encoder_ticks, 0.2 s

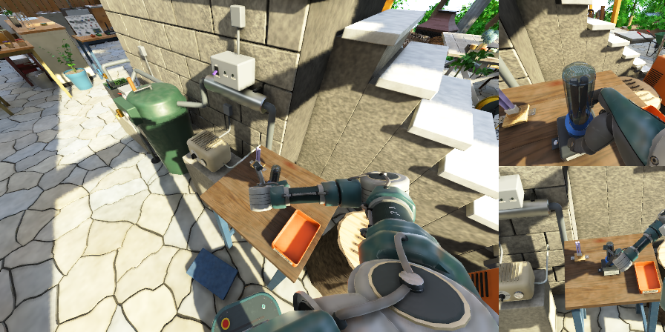R joints 49 52 -86 116 15 -105 173, 482 -259 84, 57 -4 -82, -8 -100 -1, 60, tips 15 8 125, 24 85 126, 6 83 126, -10 40 66, -22 39 59. Torso joints 769. Base. Camera 127 -30 688, 63 -21 -75, -32 -95 0
2610,2643,1072,3368,2219,856,4020,60,15,8,125,24,85,126,6,83,126,-10,40,66,-22,39,59,769,0,0,2048

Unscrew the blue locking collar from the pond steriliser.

2610,2643,1072,3369,2219,856,4019,49,15,14,125,24,78,126,6,79,126,-10,40,66,-21,39,59,769,0,0,2048
